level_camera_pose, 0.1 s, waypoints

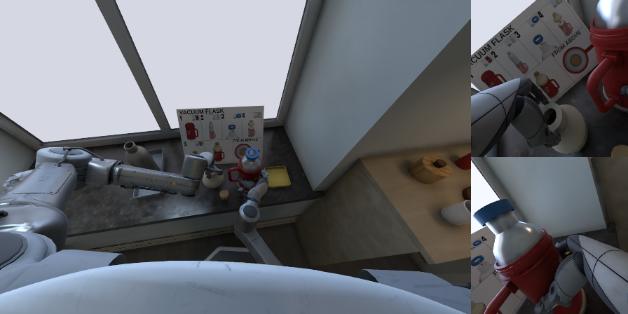R 69 671 386, -35 44 83, 92 1 38, 94, tips 9 -6 133, 26 106 136, 7 104 136, -10 103 132. L -116 685 416, 1 100 0, -7 0 -100, 34, tips 13 -15 134, 16 -84 135, 7 -47 74, -11 -43 66. Base. Head 3 54. Camera 770, 0 81 58, 100 0 0
R517668346465544583592501538094t500500500i500500500m500500500r500500500 L471671354501600500493500400034t500500500i500500500m500500500r500500500 B500500500 E500500

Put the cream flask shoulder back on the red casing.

R518668346465543583592500538080t485540499i499487502m499482499r500496500 L471669354501600500493500400020t502473495i503526494m500500496r500500498 E497500
